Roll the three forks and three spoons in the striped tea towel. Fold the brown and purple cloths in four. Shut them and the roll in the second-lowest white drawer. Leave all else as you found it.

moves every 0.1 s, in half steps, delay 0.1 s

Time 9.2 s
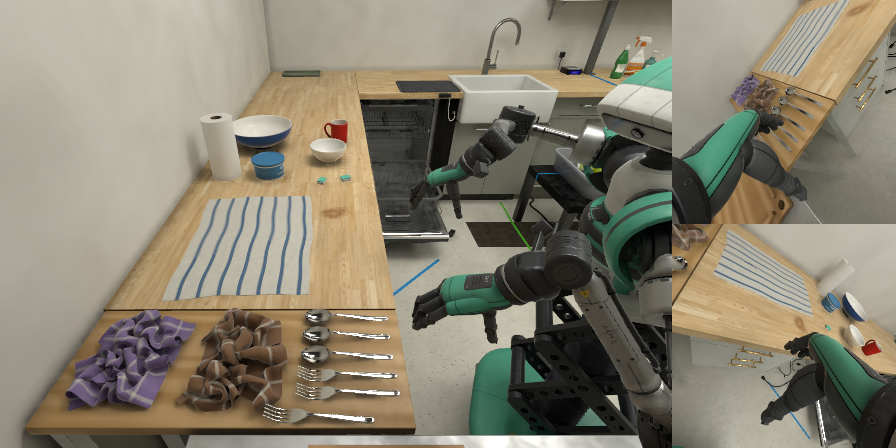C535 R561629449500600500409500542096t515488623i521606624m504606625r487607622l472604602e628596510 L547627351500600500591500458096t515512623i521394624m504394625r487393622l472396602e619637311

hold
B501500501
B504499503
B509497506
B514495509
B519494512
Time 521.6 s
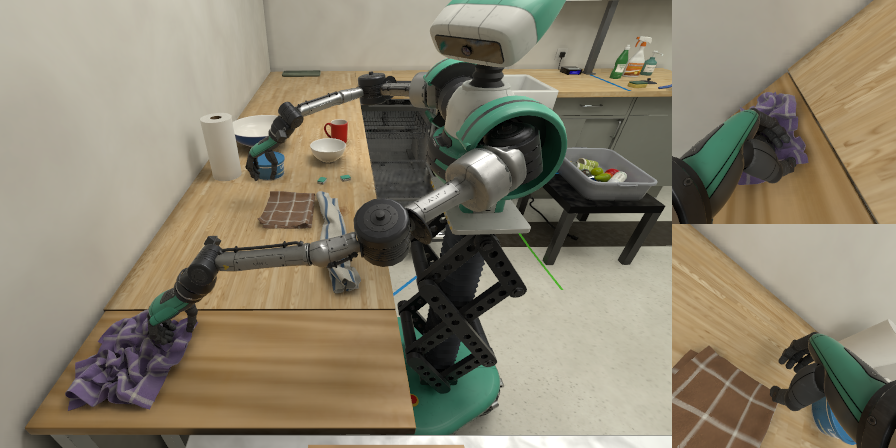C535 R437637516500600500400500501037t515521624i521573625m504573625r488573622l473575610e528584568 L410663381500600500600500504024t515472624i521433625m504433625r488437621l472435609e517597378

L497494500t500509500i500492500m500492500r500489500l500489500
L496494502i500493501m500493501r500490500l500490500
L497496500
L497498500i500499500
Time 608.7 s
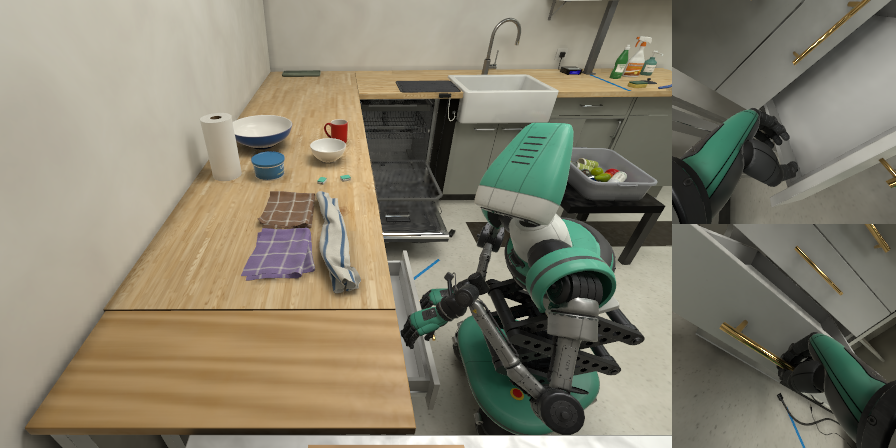C535 R583769479470595500405470502000t515552621i521561625m505559624r487563621l472570610e661737555 L558730426501600500600499498036t515479624i521428625m504428625r487427622l473425609e630722366

R515496498500500494500
R515496498
R515496498500500497500e500500500
R517496496500500497500e501500501
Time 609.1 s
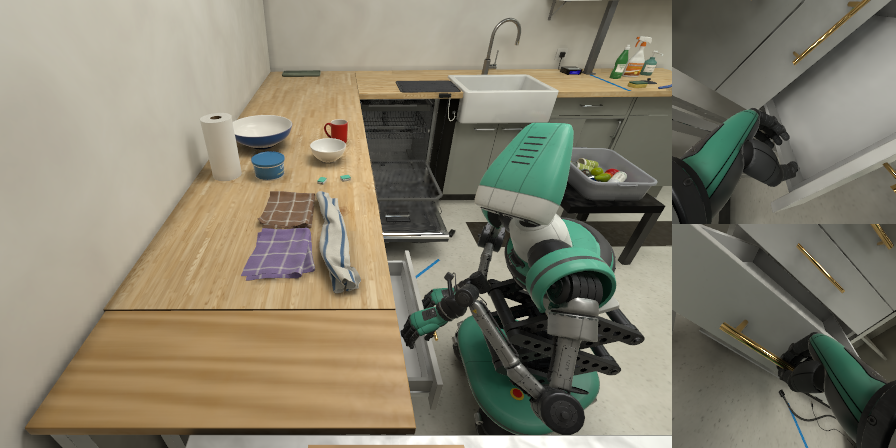C535 R585769479473596500404473502000t515552621i521561625m505559624r487563621l472570610e662736555 L558730426501600500600499498036t515479624i521428625m504428625r487427622l473425609e630722366

R518496498501500496500e503500500
R517496499e504498498
R515496498500500497500e501498501
R515496498498502496500e499500501
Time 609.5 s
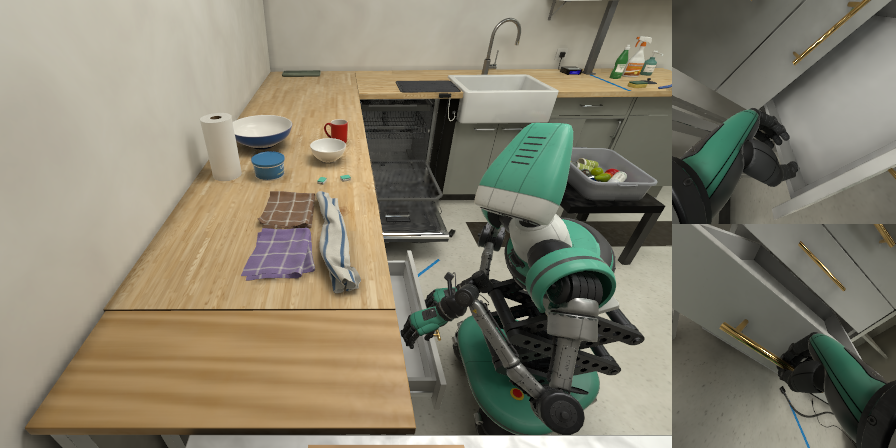C535 R588769479475597500403475501000t515552621i521561625m505559624r487563621l472570610e662736555 L558730426501600500600499498036t515479624i521428625m504428625r487427622l473425609e630722366

R515498498500500494500r501497499e499500501
R517498496501500496500e499500501
R515496498e499498501
R517496499500500497500e497498503
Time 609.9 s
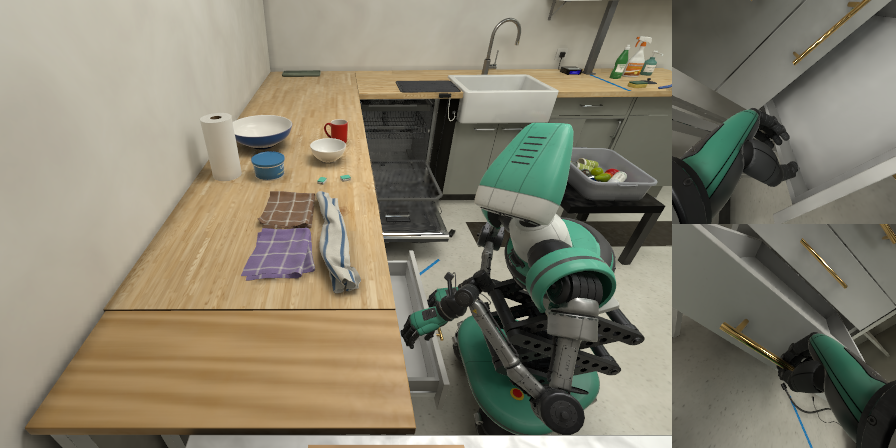C535 R590769479477597500403477502000t515552621i521561625m505559624r488563621l472570610e661736556 L558730426501600500600499498036t515479624i521428625m504428625r487427622l473425609e630722366

R515496498500500494500e497500503
R515496498r500498499e499500501
R515498498500500497500e499500501
R518498498500500497500e499500501
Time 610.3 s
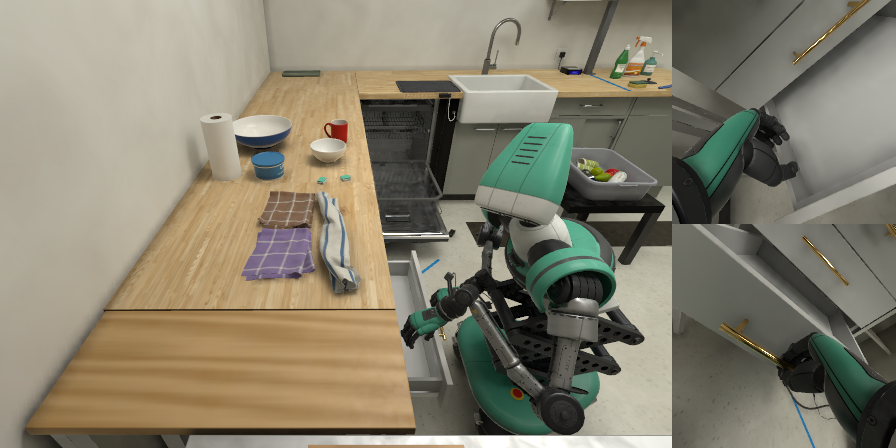C535 R592769479480598500402480502000t515552621i521561625m505559624r488563621l472570610e661735557 L558730426501600500600499498036t515479624i521428625m504428625r487427622l473425609e630722366

R517496499501500496500e499500501
R515496498501500496500e497498500
R515498498500500497500e496498502
R515498498498500496500
